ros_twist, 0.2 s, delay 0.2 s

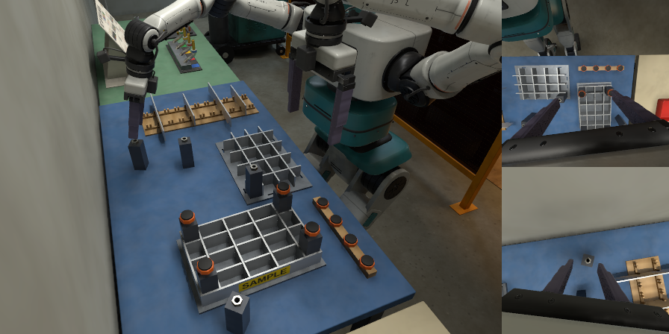R 665 -162 149, 24 -11 -97, -43 -91 -1, 60. L 373 235 299, 0 0 -100, 0 100 0, 128. Base. Camera 777 705 687, -37 -67 -64, -87 48 0

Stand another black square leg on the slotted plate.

right_twist: {linear: {x: 0.004, y: 0.000, z: -0.033}, angular: {x: 0.00, y: -0.01, z: -0.03}}
right_gripper: {position: 0.060}
left_twist: {linear: {x: 0.000, y: 0.000, z: 0.000}, angular: {x: 0.00, y: 0.00, z: 0.00}}
left_gripper: {position: 0.128}
cmd_vel: {linear: {x: 0.000, y: 0.000}, angular: {z: 0.00}}
